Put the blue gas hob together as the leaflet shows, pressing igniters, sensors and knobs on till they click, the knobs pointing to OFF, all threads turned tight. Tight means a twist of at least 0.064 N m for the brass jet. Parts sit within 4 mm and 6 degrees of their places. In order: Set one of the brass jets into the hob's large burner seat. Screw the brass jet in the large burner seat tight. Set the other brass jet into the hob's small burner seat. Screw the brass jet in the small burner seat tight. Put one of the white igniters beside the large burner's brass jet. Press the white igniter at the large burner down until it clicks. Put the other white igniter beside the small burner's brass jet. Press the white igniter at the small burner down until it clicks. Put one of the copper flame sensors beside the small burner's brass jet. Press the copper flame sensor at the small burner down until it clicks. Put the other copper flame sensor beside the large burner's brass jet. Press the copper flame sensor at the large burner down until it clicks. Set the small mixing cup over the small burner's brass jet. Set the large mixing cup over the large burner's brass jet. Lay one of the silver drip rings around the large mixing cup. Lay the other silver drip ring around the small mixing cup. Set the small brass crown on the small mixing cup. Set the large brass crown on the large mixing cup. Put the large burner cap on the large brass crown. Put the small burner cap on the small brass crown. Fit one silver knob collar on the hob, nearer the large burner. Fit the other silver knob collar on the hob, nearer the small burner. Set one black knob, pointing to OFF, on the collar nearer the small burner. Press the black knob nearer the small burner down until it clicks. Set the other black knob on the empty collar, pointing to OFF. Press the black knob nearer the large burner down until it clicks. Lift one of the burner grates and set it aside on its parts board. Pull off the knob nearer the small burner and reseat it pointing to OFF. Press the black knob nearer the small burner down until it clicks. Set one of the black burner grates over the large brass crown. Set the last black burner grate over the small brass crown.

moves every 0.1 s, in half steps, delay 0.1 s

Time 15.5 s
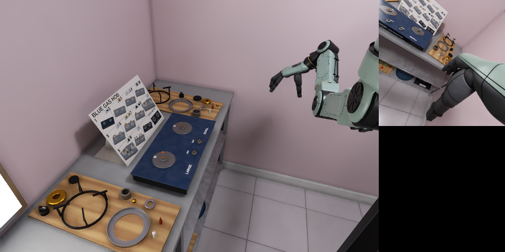C537 R628652534500600500410500543115t519487648i527625649m505626650r484626645e632617446

hold
B501500498
B502500493
B504500485
R500500500 B506500478
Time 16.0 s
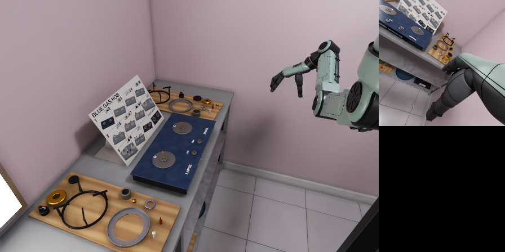C537 R631652534500600500411500545115t519487648i527625649m505626650r484626645e634617447

R503500500 B508500471
B509500465
B511500459
B513499454
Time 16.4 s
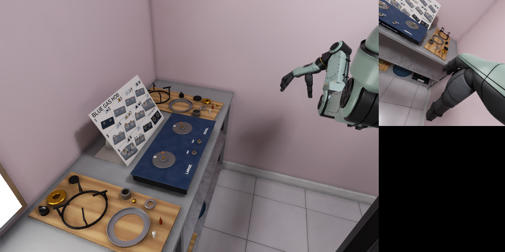C537 R644652535500600500415500553115t519487648i527625649m505626650r484626645e638617447

B514499448
R500500500 B515499445
B516499442
B517499439
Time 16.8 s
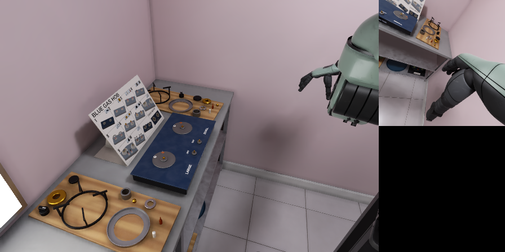C537 R671652531500600500426500568115t519487648i527625649m505626650r484626645e650617446

B517499436
B518499434
R501500498 B518499434
B518499435
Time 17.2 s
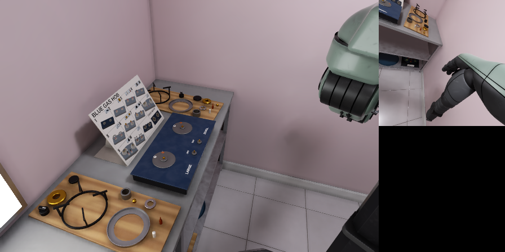C537 R699652522500600500442500581115t519487648i527625649m505626650r484626645e661617443

B518499435
B517499437
B516499439
B516499443
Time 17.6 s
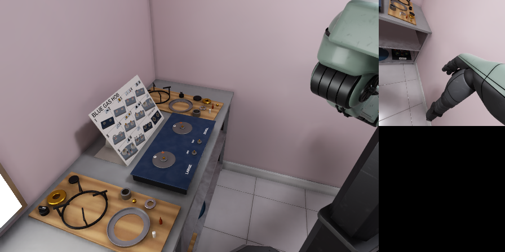C537 R721652510500600500457500590115t519487648i527625649m505626650r484626645e668617440

B515499447
B513499452
B512499457
R500498500 B510499462
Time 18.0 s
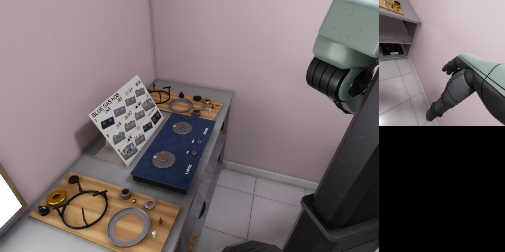C537 R739652495500600500472500596115t519487648i527625649m505626650r484626645e676617434

B508499468
R498500502 B507499475
B505499482
R496500502 B503499489
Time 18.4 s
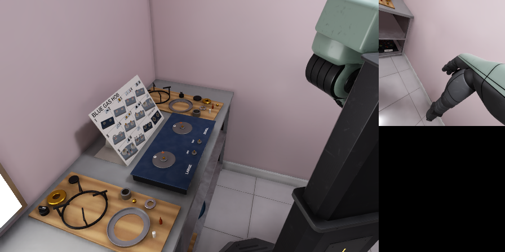C537 R749652486500600500481500598115t519487648i527625649m505626650r484626645e681617430

hold
B504499506
B509500518
B515500532
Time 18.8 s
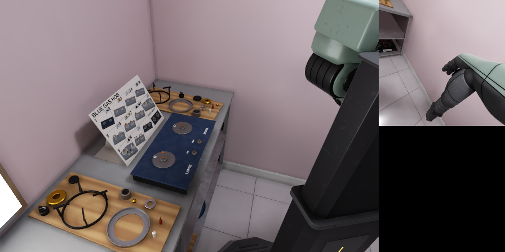C537 R748652488500600501480499598115t519487648i527625649m505626650r484626645e680617433

R497500510 B520500543
R496500508 B524501552
B526501559
B528501561
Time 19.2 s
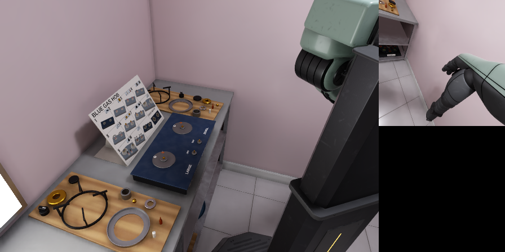C537 R728652519500600500466500594115t519487648i527625649m505626650r484626645e670617454

R498498498 B529502561
B527502560
R498500502 B524501552
B520501543
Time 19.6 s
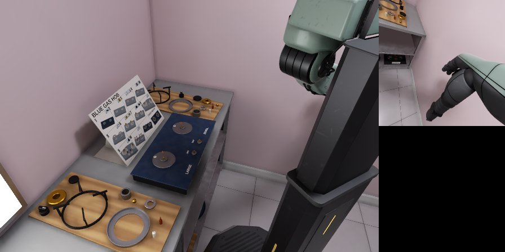C537 R700652551500600500451500587115t519487648i527625649m505626650r484626645e653617476

R503498495 B515501533
R504498495 B509501521
B504500507
R506498495
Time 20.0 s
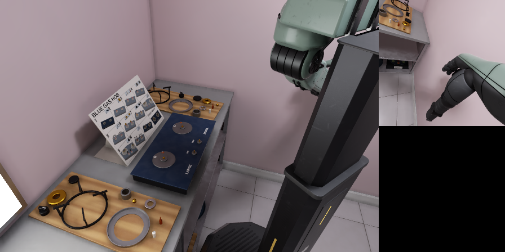C537 R687652561501600500445501583115t519487648i527625649m505626650r484626645e646617484

hold
R501500498
hold
hold
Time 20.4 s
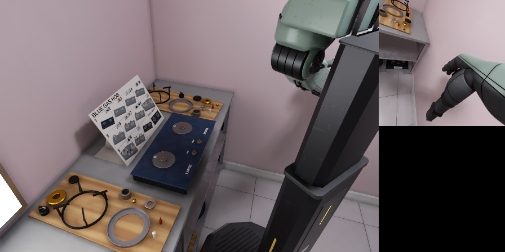C537 R688652561500600500445500584115t519487648i527625649m505626650r484626645e647617483

hold
hold
E503501
E520505
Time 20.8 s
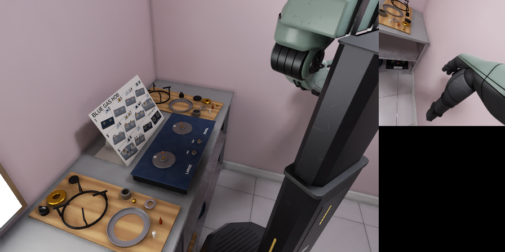C537 R688652561500600500445500584115t519487648i527625649m505626650r484626645e647617483

E550513
E583522
E609528
E620531
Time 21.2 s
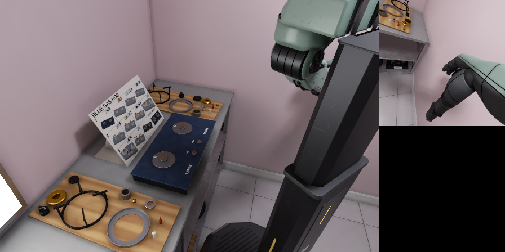C537 R688652561500600500445500584115t519487648i527625649m505626650r484626645e647617483

E615530
E592524
E558515
hold
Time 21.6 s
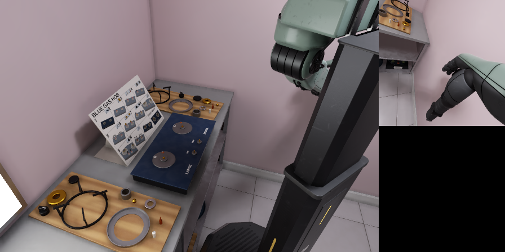C537 R688652561500600500445500584115t519487648i527625649m505626650r484626645e647617483

hold
hold
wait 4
Ri499500500m500494500r500499500
Ri496500500m500466495r500479501
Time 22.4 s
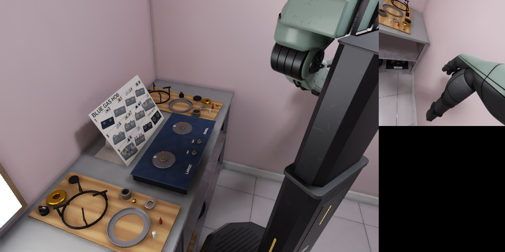C537 R688652561500600500445500584115t519487648i527625649m505626650r484626645e647617483

Ri494500500m501437471r500444487
Ri494500499m502439450r502426452
Rm503464448r503448440
Rm502488468r503479453
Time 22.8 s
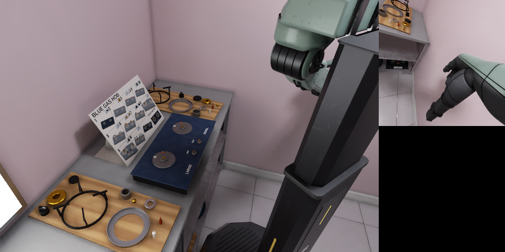C537 R688652561500600500445500584084t519487647i521623649m507558611r485556616e647617483

Rr501499478
Rm500499496r500500491
R497498499t500501500i499500500
R485488501500498500500t500504501i499497500
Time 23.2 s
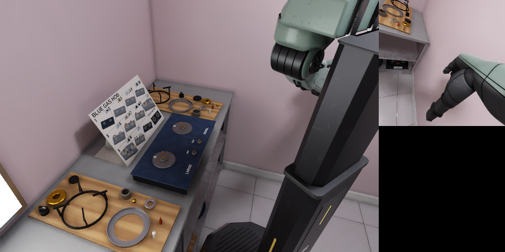C537 R688652561500600500445500584080t519487647i520620650m508552590r487549582e647617483

R467480502500496500500t500508501i500494500
R434490504502494499500t500510501i500491500
R406506507502490499500t500511500i500490499
R393514508501488497500t500511500i500490500
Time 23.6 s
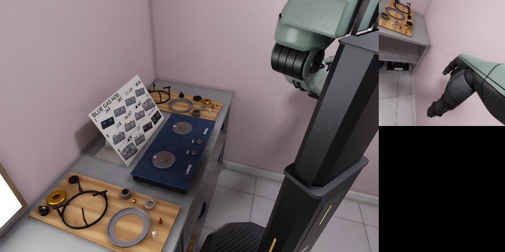C537 R677650561501600501442499581066t520497649i520611650m508553590r486548580e639625484

R391516509499488498500t500511500i500490496
R391516509500488500500t500509499i500490490
R393514508503488501500t500510493i501490485
R393516508503488501500t501511485i502491484
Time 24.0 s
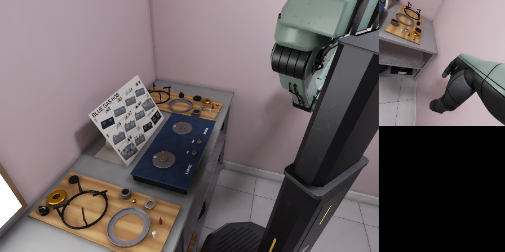C537 R656652563503600502436500577048t520508649i520598646m508553590r486548580e629634483

R391516509500488500500t501510483i502491490
R393514508500488500500t502508487i502490496
R392516506502488499500t501508493i501491499
R394516500502488499500t501510497i501495500
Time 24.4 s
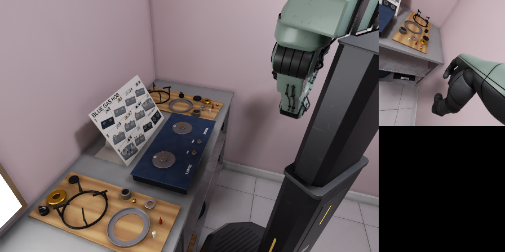C537 R629656565504600504428500570027t522523630i522584631m508553590r486548580e613643482

R393516496500488500500t500504500i500498499
R392516494501486502500t501508498i502490496m500500498r500500498
R393516491503486501500t500495500i500499500m501500500r501500500
R393516487502488499500t500498500m500500501r500500501
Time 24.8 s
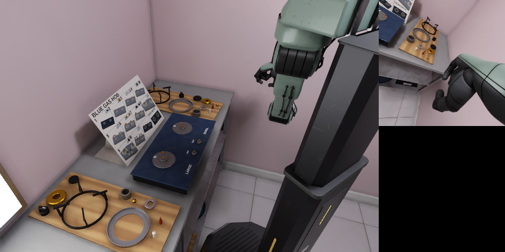C537 R605660564504600505421500562014t522531628i524576628m508552588r486548579e601649479

R396516483502488499500t500500501r500500501
R396516479503486501500t500504500
R396518476503486501500t500504499i500499500
R397518473503486501500t501511496i502488496m500500497r500500498
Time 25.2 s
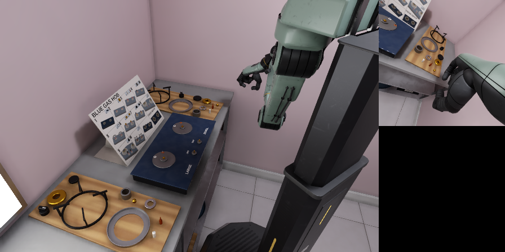C537 R581664560505600508416500554016t522531629i523580630m508552590r487548580e590654473

R397518469503486501500t500501500i500500501m500500499r500499500
R400518465502486499500t500499501i500503501m500500501r500500501
R400518463502486499500m500500502r500500501
R402518457503486501500
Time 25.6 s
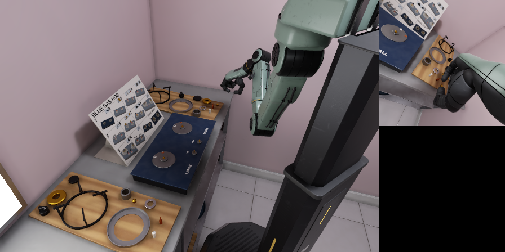C537 R558668553505599510410500544013t522534628i524579631m508552589r487548580e581658466

R405518454503486501500
R406518451503486501500
R408518447503484501500
R411518441503484501500
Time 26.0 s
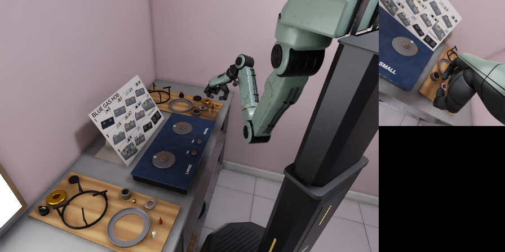C537 R539671544505599512407500536014t522533629i524580631m508552590r487548580e576660459

R412518438503484501500
R416518436503484501500
R420518432501482502500
R423518428501482502500
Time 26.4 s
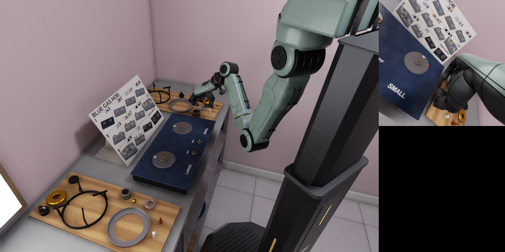C537 R517676529504599515403500522015t522533629i524580631m508552590r487548580e572663448

R424518425503484501500
R428518421503484501500
R430516420501484502500
R433518418501484502500
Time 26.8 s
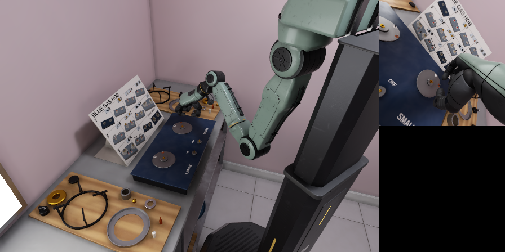C537 R502679514502598517401500511015t522533629i524580631m508552590r487548580e571664442

R435518417501484502500
R438518415503484501500
R441516411503484501500
R446516409501482502500
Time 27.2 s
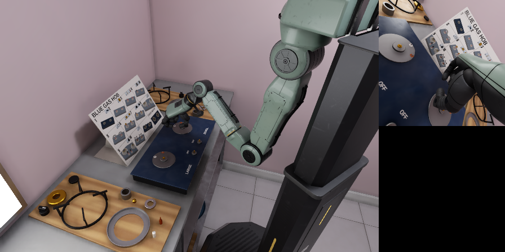C537 R487683495500598520400501499015t522533629i524580631m508552590r487548580e572665435

R448516408501480502500
R452518406501480502500
R453518405500482504500
R457516403499482503500
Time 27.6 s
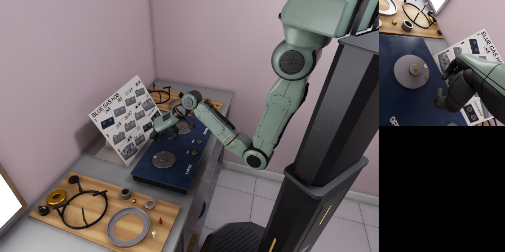C537 R474688471497598522402501483015t522533629i524580631m508552590r487548580e574665430

R460514401501482502500
R460514401501482502500
R462516400501482502500
R462514400499482503500
